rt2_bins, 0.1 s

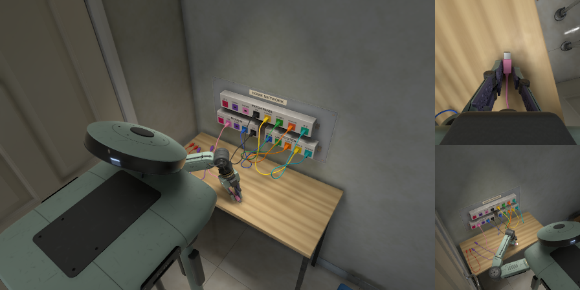R 578 17 24, 9 -22 -97, -91 38 -17, 20. Base. Camera -167 -499 1123, 59 48 -65, 59 -81 -6

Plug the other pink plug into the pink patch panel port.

0 128 128 128 128 130 128 216 128 128 128
